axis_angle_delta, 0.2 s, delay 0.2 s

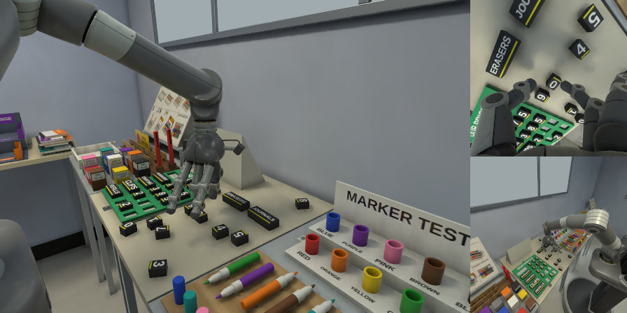R 555 120 914, -7 -3 -100, -89 -44 8, 46, tips 0 -36 176, 30 123 159, 0 34 178, -30 124 157. Base. Camera 152 -437 1253, 64 70 -32, 73 -68 -3

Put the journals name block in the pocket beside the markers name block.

position: 6.4 -8.5 0.0; rotation: 0.00 0.00 -1.00 24.7; gripper: 4.6; thumb: 0.0 0.0 0.0; index: 0.0 0.3 -0.3; middle: 0.0 0.0 0.0; ring: 0.0 -0.1 0.0
base: 0.0 0.0 0.0
